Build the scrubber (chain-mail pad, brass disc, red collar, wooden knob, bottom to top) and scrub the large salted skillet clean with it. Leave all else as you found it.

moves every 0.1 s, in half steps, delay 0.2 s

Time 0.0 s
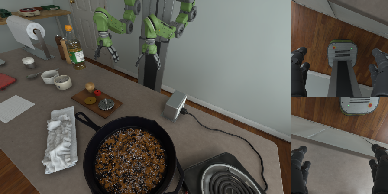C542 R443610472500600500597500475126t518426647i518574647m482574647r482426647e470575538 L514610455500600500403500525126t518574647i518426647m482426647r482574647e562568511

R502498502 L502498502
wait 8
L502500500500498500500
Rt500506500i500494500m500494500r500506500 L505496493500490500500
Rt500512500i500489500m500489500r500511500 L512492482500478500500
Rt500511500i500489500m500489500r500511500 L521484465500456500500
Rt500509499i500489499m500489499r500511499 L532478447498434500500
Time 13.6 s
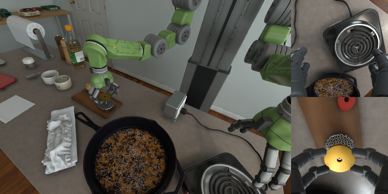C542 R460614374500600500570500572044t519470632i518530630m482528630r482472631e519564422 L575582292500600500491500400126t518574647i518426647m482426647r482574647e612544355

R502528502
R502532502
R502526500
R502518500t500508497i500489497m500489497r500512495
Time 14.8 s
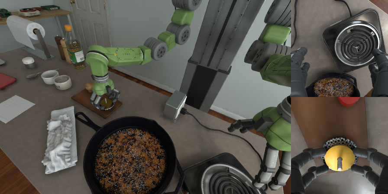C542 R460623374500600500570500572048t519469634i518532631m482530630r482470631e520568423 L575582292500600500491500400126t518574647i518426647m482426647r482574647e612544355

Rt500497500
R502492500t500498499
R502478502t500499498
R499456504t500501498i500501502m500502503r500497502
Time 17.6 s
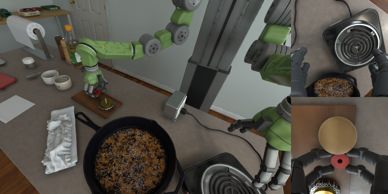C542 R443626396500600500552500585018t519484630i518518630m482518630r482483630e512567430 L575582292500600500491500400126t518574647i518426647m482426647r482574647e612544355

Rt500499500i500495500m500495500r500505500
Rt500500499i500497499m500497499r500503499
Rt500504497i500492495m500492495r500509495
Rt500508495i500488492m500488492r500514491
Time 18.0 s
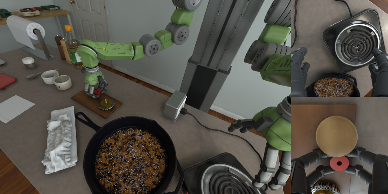C542 R443627396500600500552500585013t519485631i518514631m482514631r482485631e513567431 L575582292500600500491500400126t518574647i518426647m482426647r482574647e612544355

R502498500t500506497i500490494m500491494r500511493
R502490500
R502478500r500512493
R502460500m500490494
R502448500t500506496i500489494
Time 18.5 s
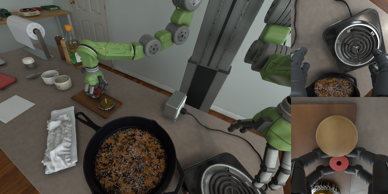C542 R443626396500600500552500585013t519485630i518514631m482514630r482485631e513567431 L575582292500600500491500400126t518574647i518426647m482426647r482574647e612544355

R507436497i500489493
R512434490500498498500r500513492
R518452479500488498500t499507496i500488493m500489494r500514492
R524474470500476500500i500487492m500488493r500515491
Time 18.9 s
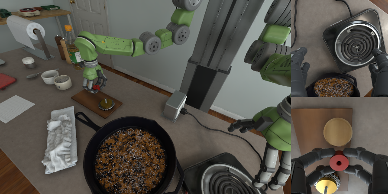C542 R443616396499600500552500585013t519485630i518514631m482514630r482485631e513563430 L575582292500600500491500400126t518574647i518426647m482426647r482574647e612544355

R532492461500468500500i500486492
R537498454500466500500t500508495
R542502451500464500500m500487492
R542504451500464500500t500509494
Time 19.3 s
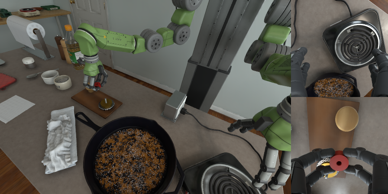C542 R448610390500600500539500592014t518485631i518514630m482514630r482485631e514560428 L575582292500600500491500400126t518574647i518426647m482426647r482574647e612544355

R539504454500468498500r500516490
R536502460498472498500
R526500470498478500500
R518502481498486500500
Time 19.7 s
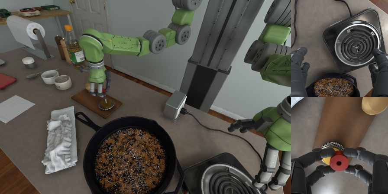C542 R456611379500600501514499599013t519485630i518514630m482514630r482485631e518560424 L575582292500600500491500400126t518574647i518426647m482426647r482574647e612544355

hold
R502498498500498500500
Re500488500
R502498502
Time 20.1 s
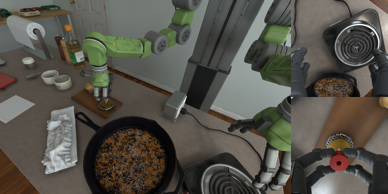C542 R460611374500600500503500600013t519485630i518514630m482514630r482485631e519560423 L575582292500600500491500400126t518574647i518426647m482426647r482574647e612544355

hold
hold
R504504503
R505512505
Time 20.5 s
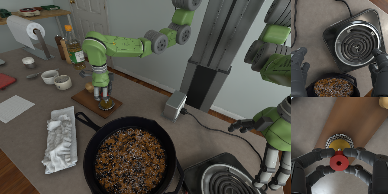C542 R460611374500600500502500600013t519485630i518514630m482514630r482485631e519559423 L575582292500600500491500400126t518574647i518426647m482426647r482574647e612544355

R503518505
R502522502
R502528502
R502532500
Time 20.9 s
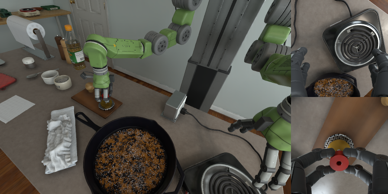C542 R460614375500600500502500600013t519485630i518514630m482514630r482485631e520561423 L575582292500600500491500400126t518574647i518426647m482426647r482574647e612544355

R502528500
R502520502t500506497i500489494m500490495r500512493
Rt500502499i500496498m500496498r500504498
Rt500499500i500501500m500501500r500499500
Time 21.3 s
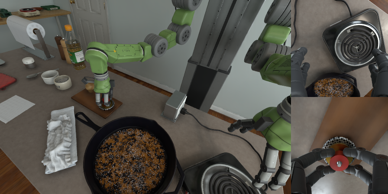C542 R460621375501600500503500600013t519485630i518514630m482514630r482485631e520564423 L575582292500600500491500400126t518574647i518426647m482426647r482574647e612544355

Rt500498500
Rt500497500i500503500m500503500r500498500
R502498500t500497500i500503500m500503500r500497500
Rt500496500i500505500m500505500r500495500
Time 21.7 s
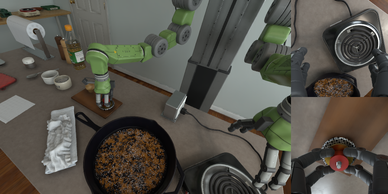C542 R460621375500600500503500600015t519484630i518515630m482514630r482484631e520564423 L575582292500600500491500400126t518574647i518426647m482426647r482574647e612544355

hold
Rm500503500
Rr500499500
R502496502m500501500
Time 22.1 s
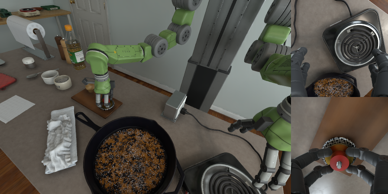C542 R460621375500600500503500600023t519480630i518519630m482519630r482480631e520564423 L575582292500600500491500400126t518574647i518426647m482426647r482574647e612544355

hold
R502498502
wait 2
R502488500t500495500i500506500m500506500r500495500
R502474502t500491500i500510500m500510500r500491500
